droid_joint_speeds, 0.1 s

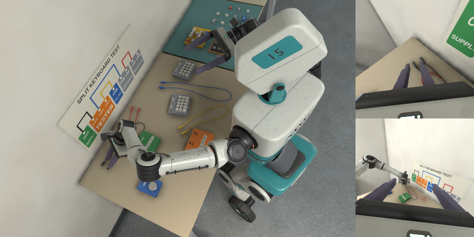R joints 70 16 -30 128 -116 77 28, 397 79 1204, 41 89 -20, 91 -42 -5, 128. L joints -55 121 30 89 -113 70 109, 503 607 850, 16 62 -77, 97 -25 0, 33. Torso joints 273. Base. Camera -163 544 2017, 43 -25 -87, -69 -71 -14

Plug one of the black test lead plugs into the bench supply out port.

[0.00, 0.00, 0.00, -0.01, 0.00, 0.00, 0.00, 0.00, -0.13, 0.02, -0.01, -0.11, -0.01, -0.13, 0.01, 0.74, 0.000, 0.000, 0.000, 0.00]
